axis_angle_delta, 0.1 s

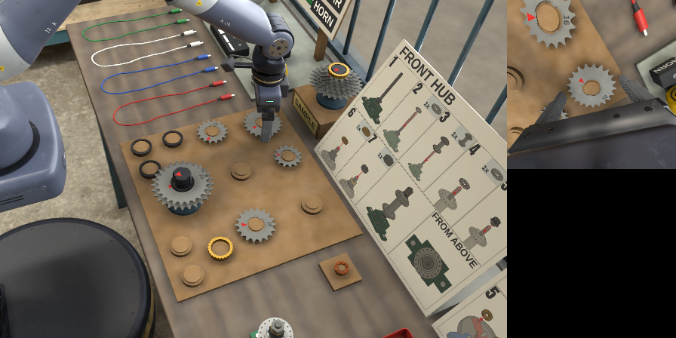R 603 -52 23, 0 0 -100, 32 95 0, 103. Base. Camera 213 -766 828, 30 56 -77, 92 -40 7

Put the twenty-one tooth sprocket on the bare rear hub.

position: 0.0 -0.1 -0.5
base: 0.0 0.0 0.0
